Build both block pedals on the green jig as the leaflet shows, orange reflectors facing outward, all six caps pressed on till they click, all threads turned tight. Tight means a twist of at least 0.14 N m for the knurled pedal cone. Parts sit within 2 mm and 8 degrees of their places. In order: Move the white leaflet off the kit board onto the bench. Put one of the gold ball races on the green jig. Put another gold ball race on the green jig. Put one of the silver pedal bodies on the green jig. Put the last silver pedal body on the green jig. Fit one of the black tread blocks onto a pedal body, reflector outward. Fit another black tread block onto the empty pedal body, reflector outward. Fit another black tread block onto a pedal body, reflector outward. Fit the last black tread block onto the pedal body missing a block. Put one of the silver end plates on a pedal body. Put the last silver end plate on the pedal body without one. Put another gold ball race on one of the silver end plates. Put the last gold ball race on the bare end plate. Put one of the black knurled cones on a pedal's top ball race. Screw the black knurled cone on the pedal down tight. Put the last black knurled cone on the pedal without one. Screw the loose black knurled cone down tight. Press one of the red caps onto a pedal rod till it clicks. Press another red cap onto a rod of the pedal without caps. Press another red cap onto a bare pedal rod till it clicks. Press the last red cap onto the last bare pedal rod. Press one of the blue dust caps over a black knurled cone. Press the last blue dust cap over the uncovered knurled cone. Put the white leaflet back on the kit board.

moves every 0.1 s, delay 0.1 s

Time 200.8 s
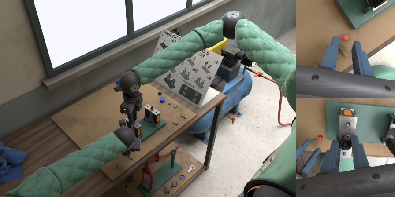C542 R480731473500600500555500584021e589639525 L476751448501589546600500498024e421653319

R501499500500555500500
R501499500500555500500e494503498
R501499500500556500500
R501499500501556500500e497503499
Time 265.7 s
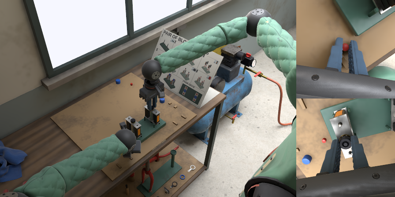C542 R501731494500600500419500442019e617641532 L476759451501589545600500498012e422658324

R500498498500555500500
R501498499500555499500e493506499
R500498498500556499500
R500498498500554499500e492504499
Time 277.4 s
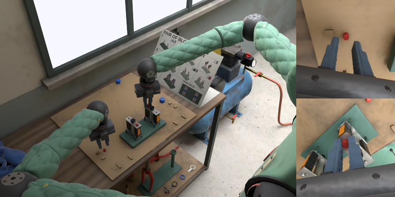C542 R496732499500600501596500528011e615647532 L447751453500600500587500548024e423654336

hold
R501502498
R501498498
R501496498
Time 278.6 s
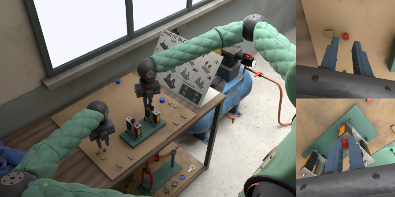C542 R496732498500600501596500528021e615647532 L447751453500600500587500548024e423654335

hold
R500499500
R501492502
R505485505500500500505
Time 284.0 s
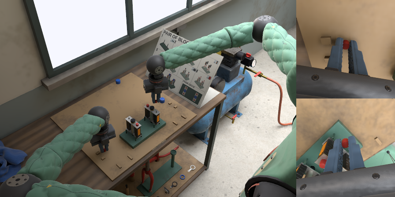C542 R505732507500600500597500525012e626648533 L447760453500600500587500549012e424659337

R503479462500499500500e488493499
R502499463
R500513474
R500521484
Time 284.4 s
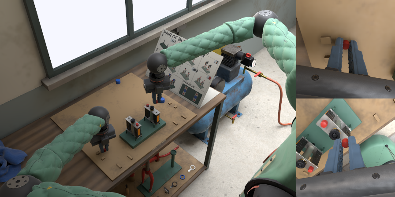C542 R506722492500600501596500527012e624643533 L447759453500600500587500549012e424659337

R500514493500499500500
R501505497
hold
hold
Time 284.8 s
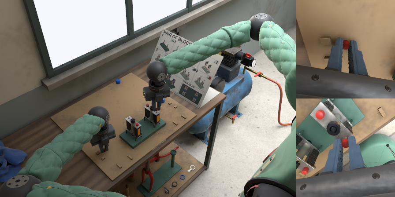C542 R506729488500600500596500528012e622647532 L447760454500600500587500549012e424659337

R500500499
R500502499
R500503499
R500503499
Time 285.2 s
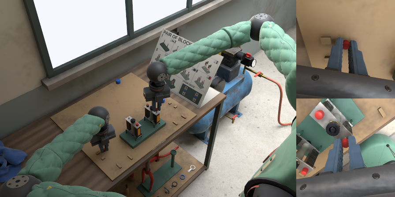C542 R506729488500600500596500528012e622647532 L447760453500600500587500549012e424659337

R500503499
R500503499
hold
hold
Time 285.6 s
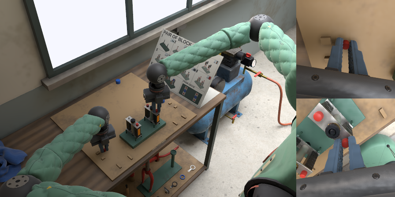C542 R506731488500600500596500528012e622648532 L447760453500600500587500549012e424659337

hold
R500501499
R500503499
R500505499
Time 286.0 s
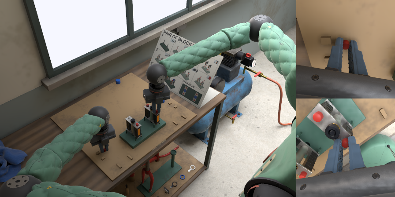C542 R506732488500600500596500528012e622648532 L447760453500600500587500549012e424659337

R500507499
hold
hold
R500502499
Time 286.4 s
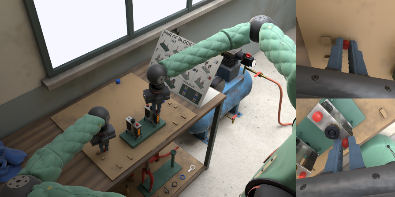C542 R506732488500600500596500528012e621649532 L447760453500600500587500549012e424659337

R500498499e496498500
R500496499
R500495499
R500494499
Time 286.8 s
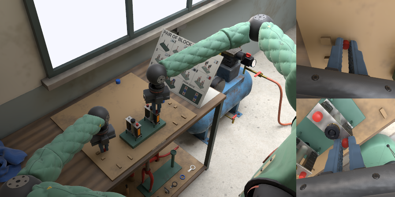C542 R506732488500600500596500528012e621648532 L447760454500600500587500549012e424660337

hold
hold
R500494499500500500510
R500494499500500500507
hold
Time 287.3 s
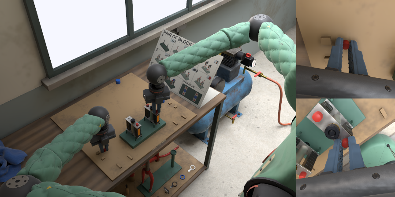C542 R506732488500600500596500528018e621648532 L447760453500600500587500549012e424659337

hold
R500496501
R498487503501500500500
R491483513502499501520
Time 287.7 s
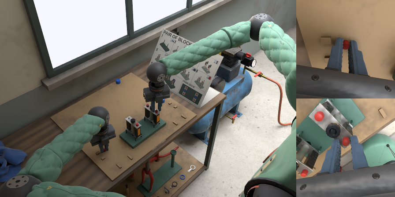C542 R506729489500600500596500528019e622647532 L447760453500600500587500549012e424659337

R481487529504498502500
R474495542506497503500e483499498 L502491500
R472500547506497503500e482499498 L504478502
R472504549507497503500e481504498 L510467508
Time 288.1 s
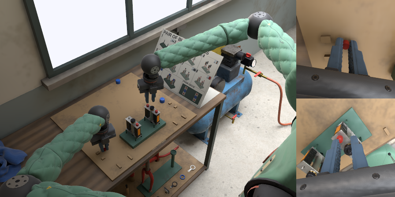C542 R497726502497600506595501531019e619645532 L447758454500600500587500549012e424659337

R473506549508496504500e478506497 L520463517
R474509549508496504500e478509497 L528466523500501500500
R474512550508496504500e477511497 L531467525
R474511550508496504500e476510496 L531467525
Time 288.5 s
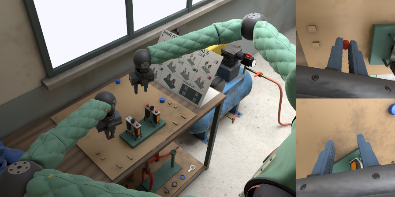C542 R485729524491598516593502536039e614645531 L456743462500600500587500549012e425652342

R474513548509496503500e474512495 L531467524e507497520
R473513547509496503500e471514494 L530468523500501499500e510491531
R472513546509496503500e469515492 L529472522
R472513545508496504500e467517492 L524481518e511495529
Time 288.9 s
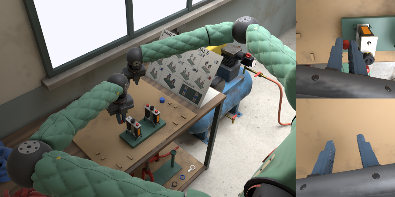C542 R473735545486596526591502542039e605648530 L469730473500600500588500548012e428647354

R472515544508497503500e464517489 L515495511501500500500
R472516544508497503500e462521488 L507505504
R470513542508497503500
R475517537507497502500
